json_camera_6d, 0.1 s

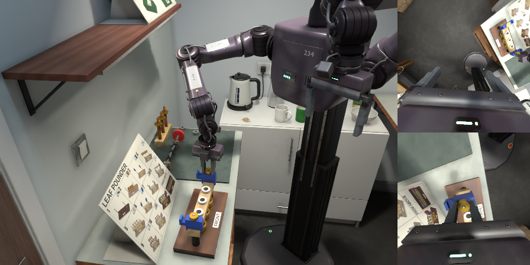R 39 150 1227, 4 85 52, 92 17 -35, 27. L 304 -28 706, 4 85 52, -63 -39 68, 110. Base. Camera 930, -4 -85 -52
{"right": {"position": [0.039, 0.150, 1.227], "rotation": [0.385, -0.493, 0.780, 0.922, 0.167, -0.349], "gripper": 0.027}, "left": {"position": [0.304, -0.028, 0.706], "rotation": [-0.779, 0.353, -0.518, -0.626, -0.386, 0.678], "gripper": 0.110}, "base": [0.000, 0.000, 0.000]}

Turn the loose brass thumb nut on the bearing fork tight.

{"right": {"position": [0.039, 0.151, 1.227], "rotation": [0.447, -0.480, 0.755, 0.894, 0.202, -0.400], "gripper": 0.022}, "left": {"position": [0.303, -0.028, 0.706], "rotation": [-0.779, 0.353, -0.518, -0.626, -0.385, 0.678], "gripper": 0.110}, "base": [0.000, 0.000, 0.000]}
